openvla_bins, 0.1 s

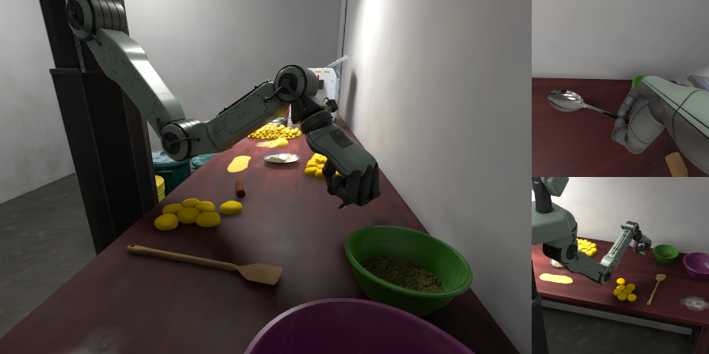R 171 54 578, 8 90 43, 63 29 -72, 0, tips 22 43 128, 25 64 130, 8 52 85, -13 49 76. Camera 316, -1 -94 -34

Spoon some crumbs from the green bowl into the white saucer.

127 119 118 125 127 131 0 128 128 128 128 128 128 128 128 128 128 128 128
